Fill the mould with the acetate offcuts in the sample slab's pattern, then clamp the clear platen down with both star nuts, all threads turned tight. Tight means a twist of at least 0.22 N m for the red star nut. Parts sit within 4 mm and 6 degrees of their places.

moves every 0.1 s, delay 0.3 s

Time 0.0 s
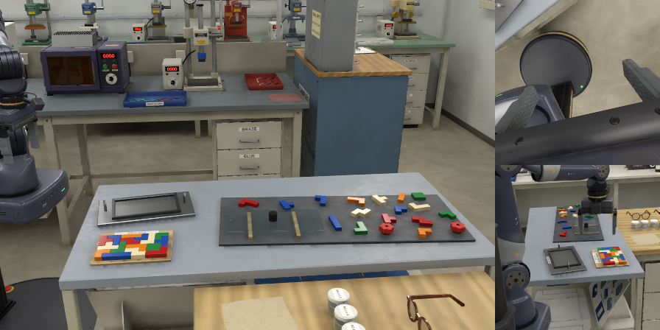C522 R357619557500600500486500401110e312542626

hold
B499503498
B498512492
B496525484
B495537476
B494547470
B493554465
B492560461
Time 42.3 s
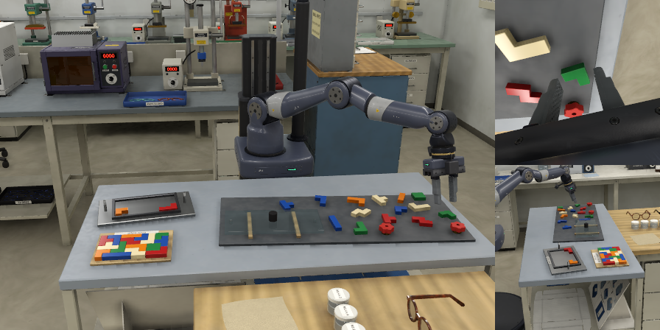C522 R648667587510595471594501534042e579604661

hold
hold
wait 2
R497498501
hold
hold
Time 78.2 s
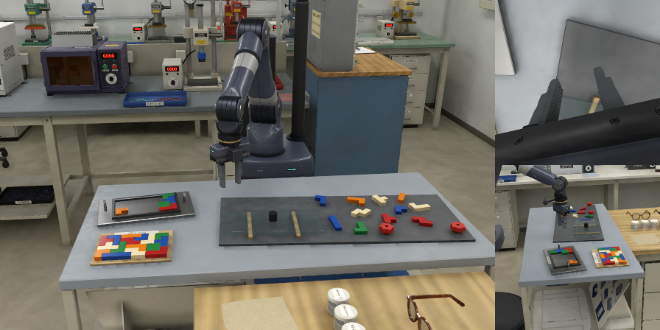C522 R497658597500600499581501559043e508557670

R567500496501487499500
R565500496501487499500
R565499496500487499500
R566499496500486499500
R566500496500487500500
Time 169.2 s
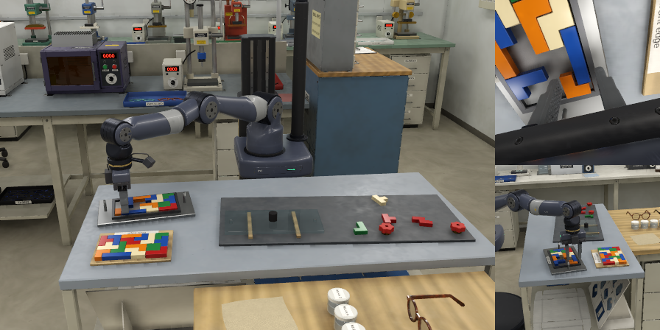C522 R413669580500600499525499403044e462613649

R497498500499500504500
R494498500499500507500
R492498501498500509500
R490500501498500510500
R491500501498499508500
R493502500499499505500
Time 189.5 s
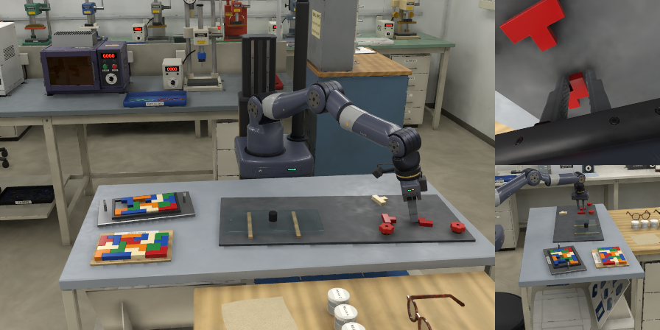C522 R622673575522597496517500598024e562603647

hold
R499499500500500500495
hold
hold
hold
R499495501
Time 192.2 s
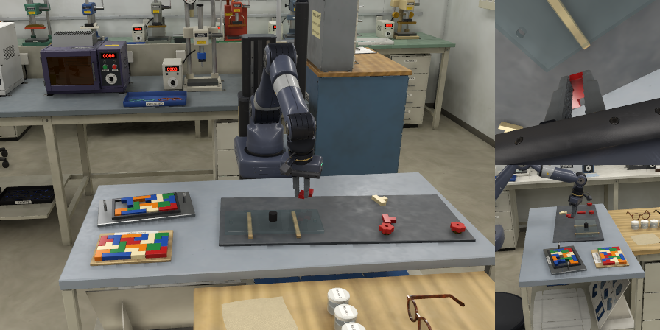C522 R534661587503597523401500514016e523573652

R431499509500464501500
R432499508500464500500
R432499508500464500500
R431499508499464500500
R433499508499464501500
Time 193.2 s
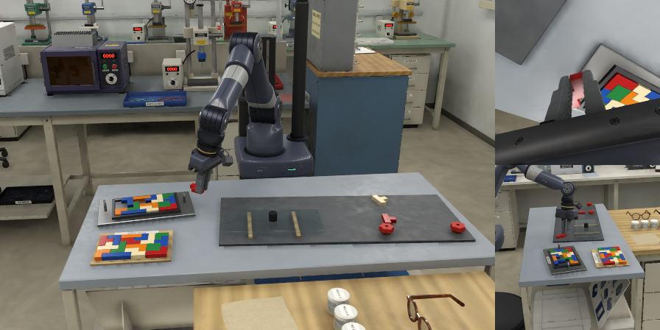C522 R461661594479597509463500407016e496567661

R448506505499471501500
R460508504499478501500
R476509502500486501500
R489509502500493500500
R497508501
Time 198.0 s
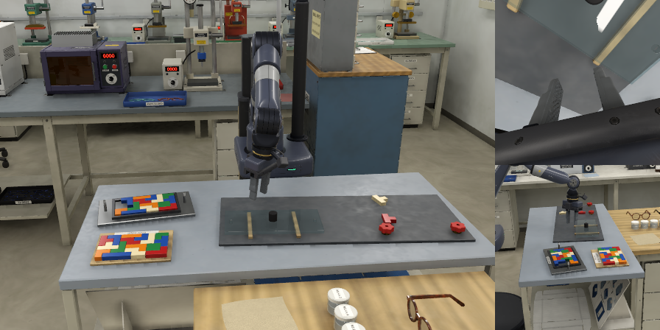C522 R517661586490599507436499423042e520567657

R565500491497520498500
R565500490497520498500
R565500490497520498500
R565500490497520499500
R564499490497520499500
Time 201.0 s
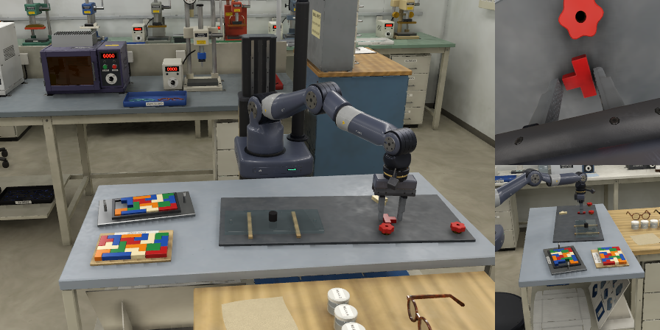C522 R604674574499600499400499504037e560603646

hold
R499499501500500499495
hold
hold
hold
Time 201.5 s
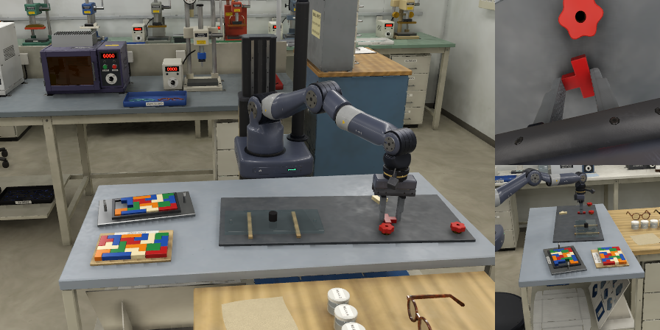C522 R604674574500600499400500504035e560603646

R499494501
R499489501
R499483500
R499479501
R496477501
R491478502
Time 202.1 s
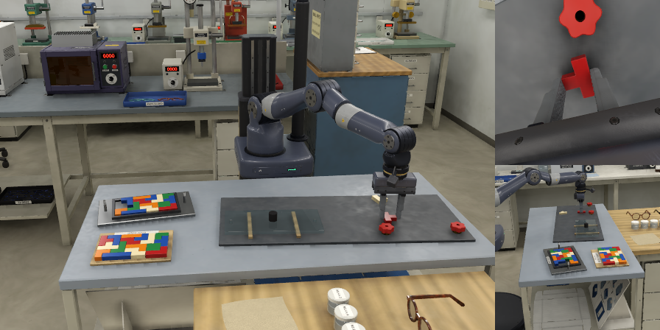C522 R604671574500600499400500504035e560602646

R479483503500499500500
R466488505500498500500
R452493507500498500500
R441497509501498500500
R435499510501497500500
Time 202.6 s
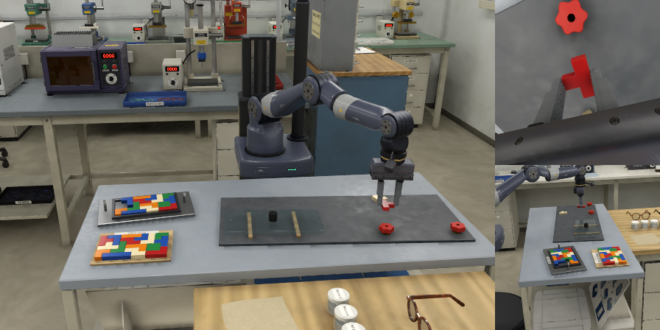C522 R598661575500600499400500503035e554591649

R434499509500497501500
R434498509500498501500
R433498510500498500500
R434499510500497500500
R434499509500497501500
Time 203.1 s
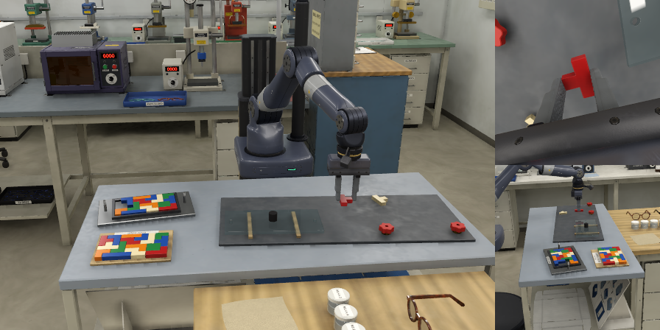C522 R565660578500600499400500498035e536573655

R434498509500497501500
R435498509500497500500
R435499509500498500500
R434499510500498501500
R435499510500497501500
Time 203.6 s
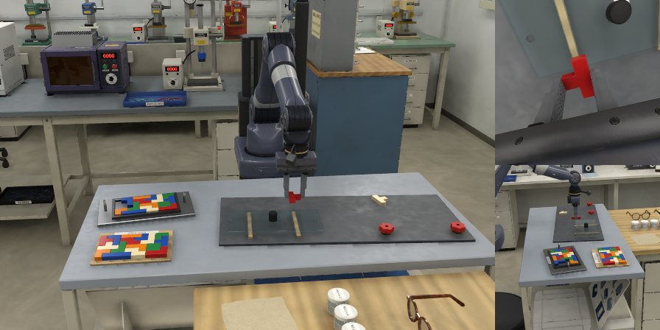C522 R529659582500600500400500492035e520565659

R434499509500497500500
R434499509500497500500
R434499509
R435499509500498501500
R435500509500497501500
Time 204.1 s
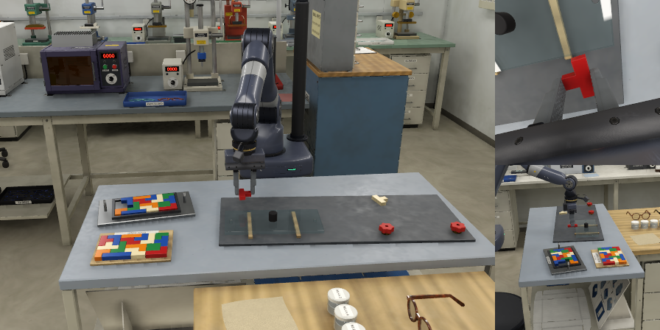C522 R493659586500600500401500487035e504564662

R434499510500497501500
R434499510500497500500
R434499509
R434500509500498501500
R436502509500497501500
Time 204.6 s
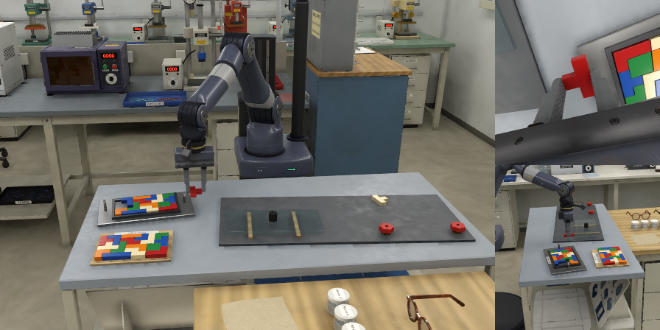C522 R461659590500600500401500483035e491568662

R436505509500497501500
R440508509499497500500
R447510508
R461511506500499501500
R476511504500499501500
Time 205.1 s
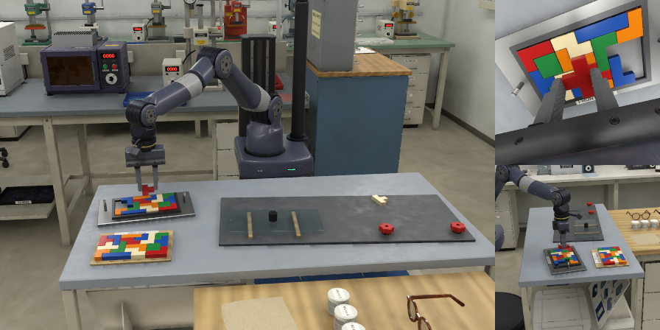C522 R421661594500600500403500477035e468584660

R489508502
R497505501
R501502500
hold
hold
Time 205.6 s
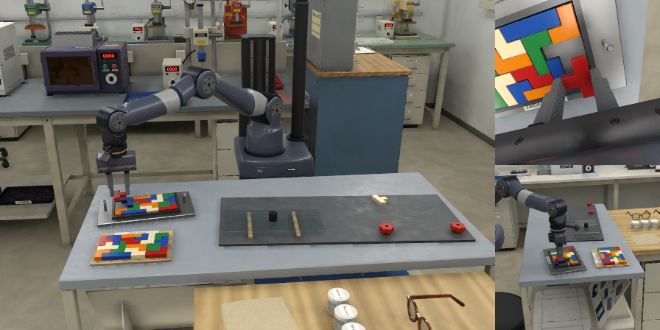C522 R406666595500600499403499475035e460595659

hold
hold
hold
R502499500
R503499500
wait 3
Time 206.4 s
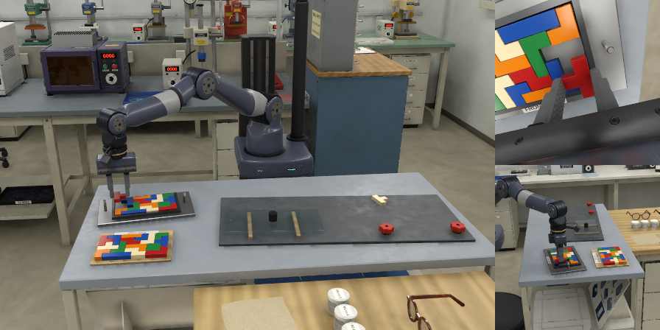C522 R406667595499600499403499475035e461595659

R500499501
R500501502
R500502502
R500502502
R500503501
R501503501
R501503501
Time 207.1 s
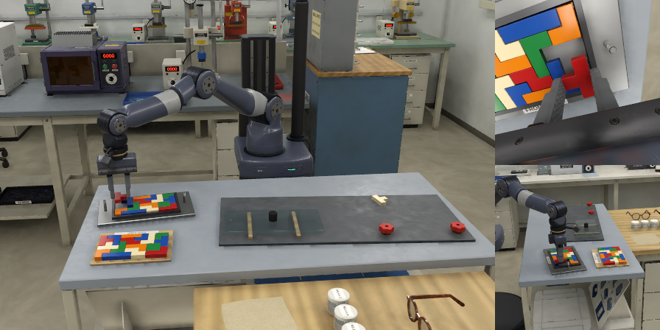C522 R406668596499600499403499475035e461595659

R501503501
R501503501
R501503500
R500502500
hold
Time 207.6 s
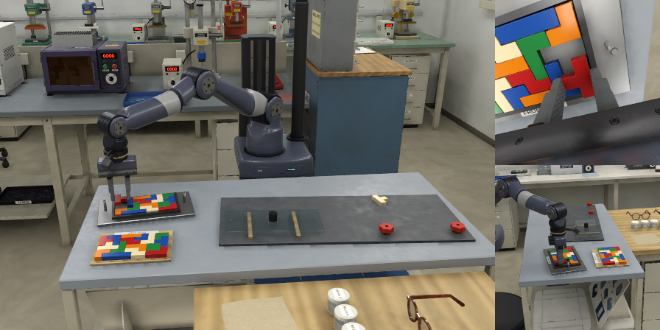C522 R406670596499600499403499475035e461595659

R500499501
hold
R501499501
hold
R501499500500500500510
R501499500500500500505
hold
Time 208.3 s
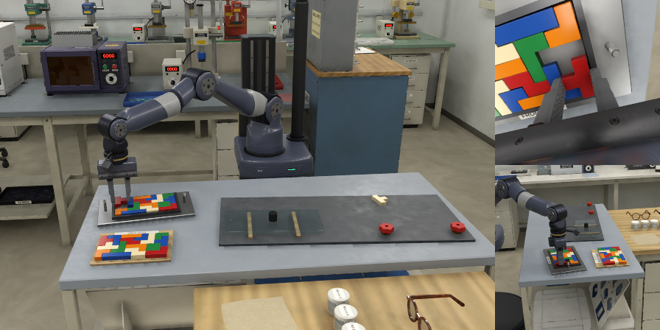C522 R406671596499600499403499475035e460596659

hold
R500499501
hold
R501498501
R505495501
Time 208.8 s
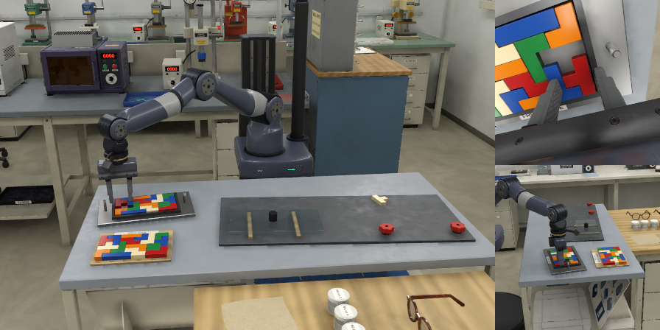C522 R406671595500600499403499475041e460596659

R512490501
R524486502
R539484503500499500503
R553484503
R562487504500499500500
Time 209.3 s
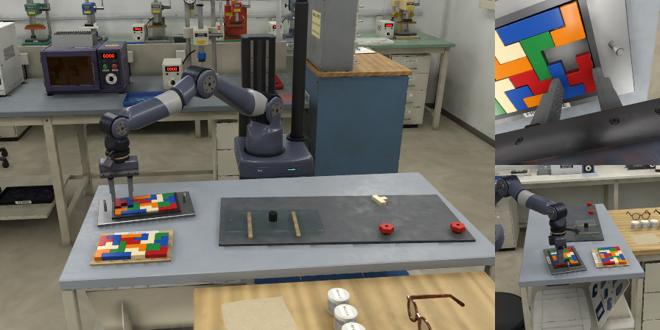C522 R410669596499600499403499475040e464589660

R566493504500499500500
R566497504500499500500
R567499504
R567499505500499499500
R566499504500498499500
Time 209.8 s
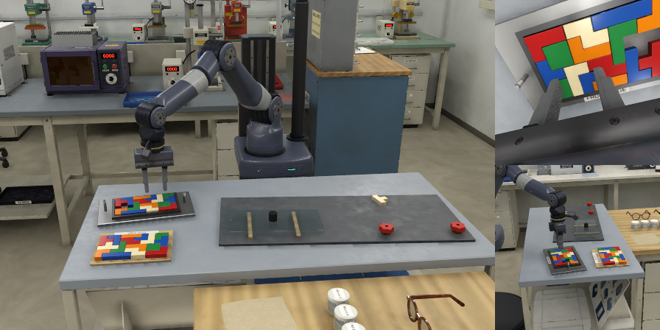C522 R440663598499600499404499474043e483569665

R567499504
R567500504
R566500504501499499500
R566500503
R566499503500499500500
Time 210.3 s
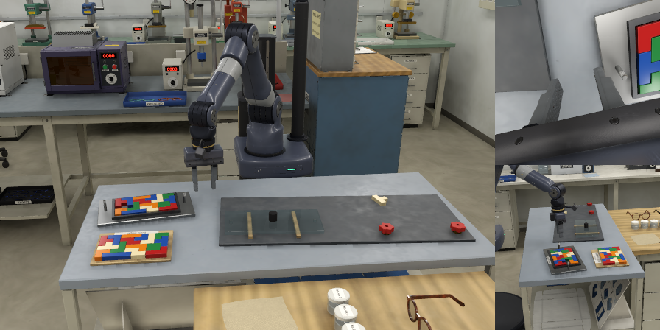C522 R473663600499600499404499472043e497560669

R566499504500499500500
R566499504500499499500
R566500504500499499500
R566500503500498499500
R567500503
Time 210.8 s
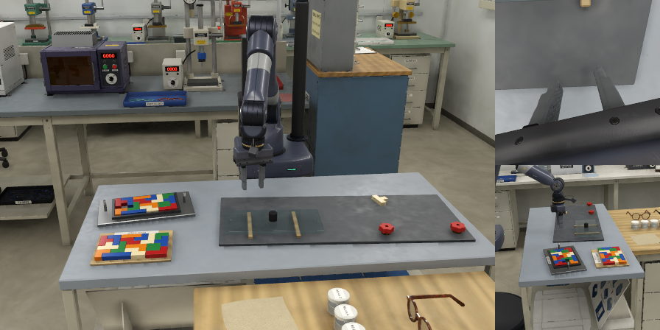C522 R513663604499600500405499470043e516555673

R566499503
R566499503500499500500
R566500504
R566500504500499499500
R565500503500499499500
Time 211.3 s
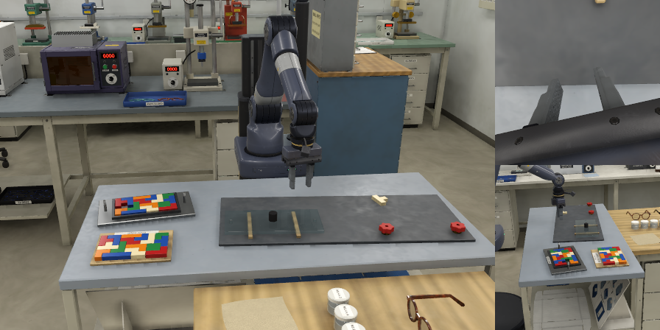C522 R550663606499600500405499468043e531557673

R565500503500499499500
R563502503500499499500
R559504503500499499500
R550506503500499499500
R534507502500499499500
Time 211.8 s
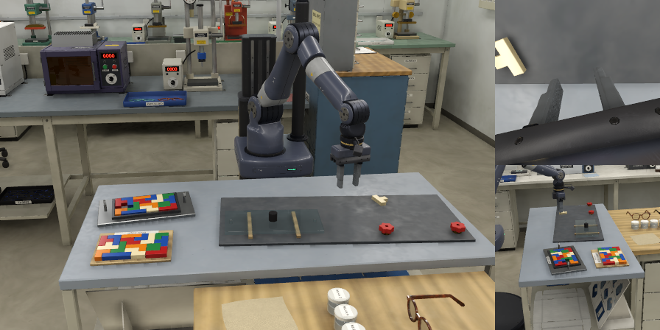C522 R586663609499600500406499466043e548564670

R519507501
R507505501
R502503501
hold
hold
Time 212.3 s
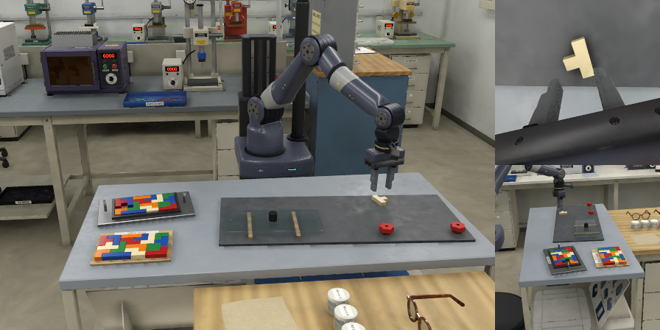C522 R606667610500600500406500465043e558571668

hold
hold
hold
R498499501
R497499501
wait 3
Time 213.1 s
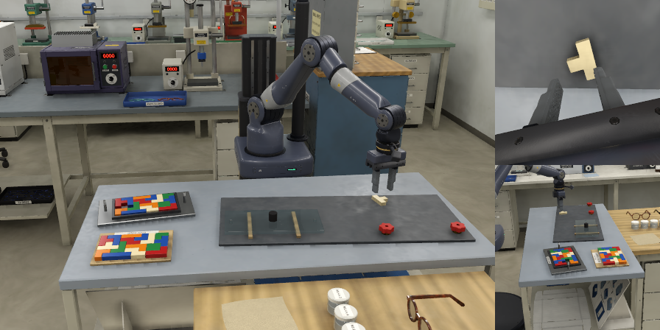C522 R606668610500600500406500465043e558571668

R499500499
R498500497
R498501495500499500500
R498502494
R497504495
R498506496
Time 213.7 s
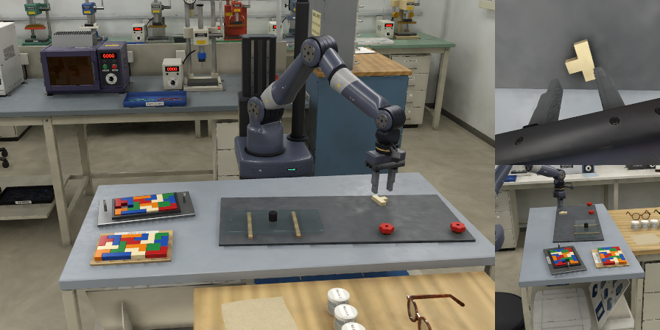C522 R606668609500600500406500465043e558572667

R499507498
R499507499
R498505500
R498504501
R499502501
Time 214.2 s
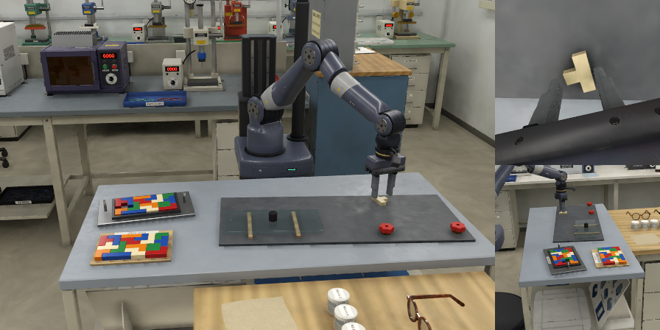C522 R606671607500600500407500464043e559574665

R500501501
hold
hold
R499499501499499500488
hold
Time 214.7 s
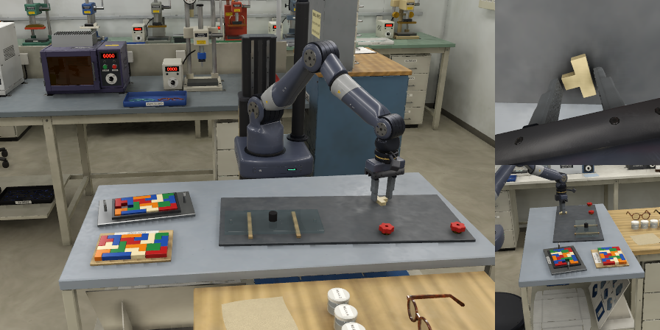C522 R606673607500600500407500464043e559575665

hold
R498499500
hold
R499499500500500499495
R499499501
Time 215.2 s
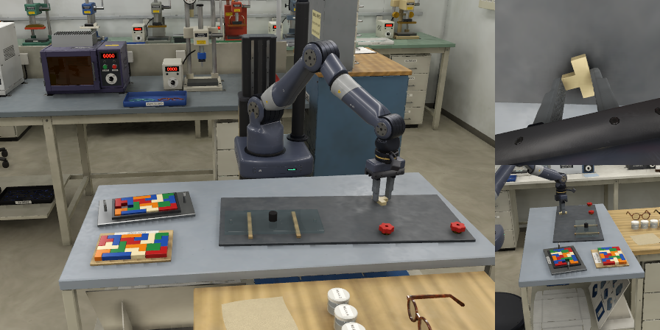C522 R606674607500600499407499463035e559574665

hold
hold
R499495501
R499490501
R499484501
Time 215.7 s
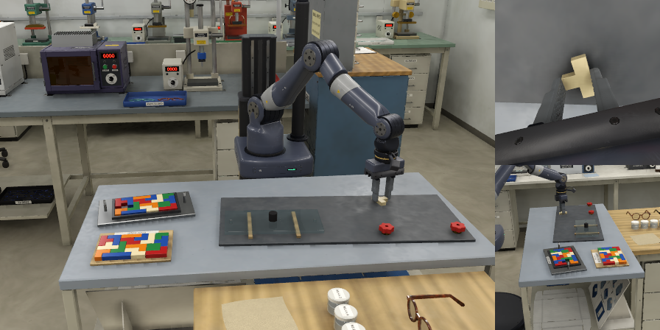C522 R605674607500600499407500463035e559574665

R499480500
R497479500
R492480500500499500500
R479485500500496500500
R465490499501493500500
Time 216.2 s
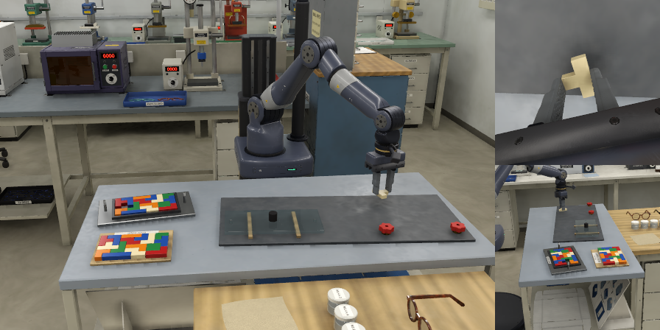C522 R605666607500600499407500463035e557571667

R450495497500490500500
R439498497500487501500
R433499497500486501500
R432499496500486500500
R432499497500486500500
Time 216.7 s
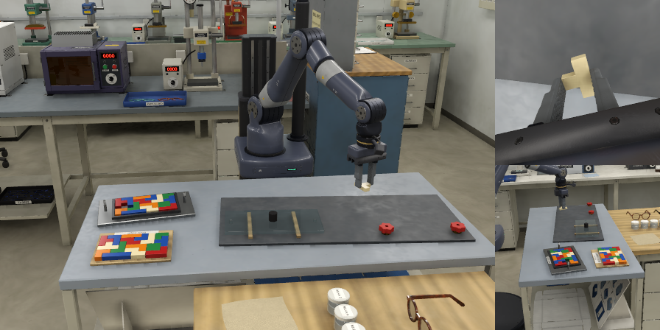C522 R584661605500600500414500449035e545563669

R431499497500485501500
R432498496500485501500
R433498496500486500500
R433499496500486500500
R432499496500486501500
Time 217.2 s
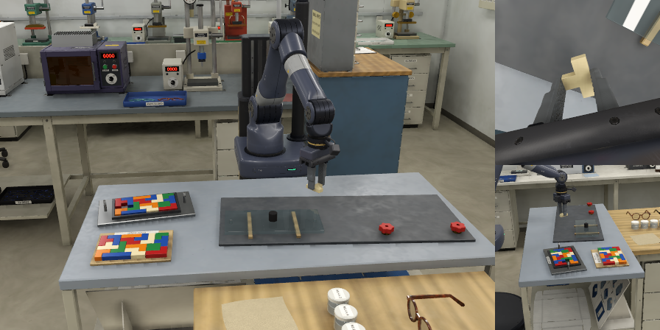C522 R547661602500600500431500428035e528557671

R432499497500486501500
R432499497500485501500
R433500496500485501500
R432500496500486501500
R433499496500486500500
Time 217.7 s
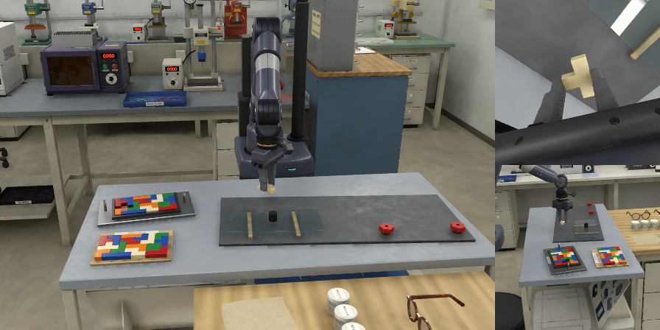C522 R514661599500600500450500413035e516557670

R433499496500485500500
R433500496499485501500
R432500496499486501500
R432499496500486501500
R433499496500486500500
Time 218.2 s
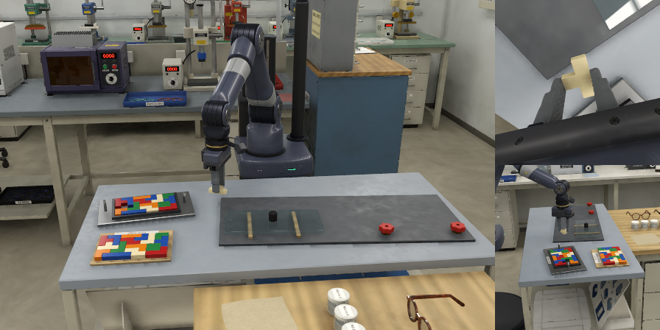C522 R477661596500600500476501403035e500561667

R433499496500485500500
R433500496499485501500
R435501496499486501500
R437503497500487501500
R447506497500489501500
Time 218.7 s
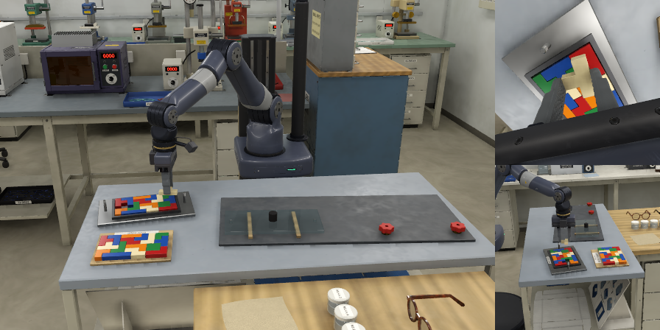C522 R436661592500600500506500400035e478576660

R459508498499491501500
R475509499499494501500
R489509499
R497506500
R499504500500500500500
